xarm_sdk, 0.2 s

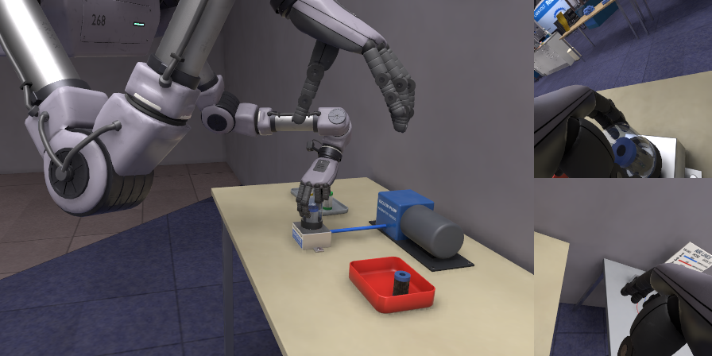R 505 -196 1279, 0 0 -100, 100 0 0, 96, tips 15 -12 123, 26 105 124, 5 106 125, -16 106 122, -40 102 103. L 375 374 947, 0 0 -100, 35 94 0, 53, tips 14 -12 123, 24 -81 125, 5 -80 125, -12 -43 55, -28 -40 51. Base. Camera 548 -719 1354, -25 93 -28, 96 26 1
right.set_servo_cartesian([504.7, -195.9, 1279.3, 180.0, -0.2, 90.2])
right.set_gripper_position(850)
right.move_thumb(15.0, -12.0, 123.1)
right.move_index(25.9, 105.4, 124.4)
right.move_middle(5.0, 106.3, 125.3)
right.move_ring(-16.1, 106.2, 121.7)
right.move_little(-39.7, 102.0, 103.2)
left.set_servo_cartesian([374.8, 373.8, 946.7, -179.8, 0.1, 159.6])
left.set_gripper_position(469)
left.move_thumb(13.6, -12.4, 123.5)
left.move_index(23.5, -80.5, 125.2)
left.move_middle(5.0, -80.3, 125.2)
left.move_ring(-11.8, -42.9, 55.4)
left.move_little(-27.7, -39.9, 50.9)
base.move(0.0, 0.0, 0.0)

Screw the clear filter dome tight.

right.set_servo_cartesian([504.7, -196.1, 1279.4, 179.9, -0.2, 90.2])
left.set_servo_cartesian([374.9, 373.6, 946.8, -179.9, 0.0, 159.8])
left.set_gripper_position(517)
left.move_thumb(13.6, -9.3, 124.6)
left.move_index(23.6, -84.6, 125.2)
left.move_middle(5.0, -84.2, 125.2)
left.move_ring(-11.6, -42.5, 55.6)
left.move_little(-27.5, -40.0, 50.9)
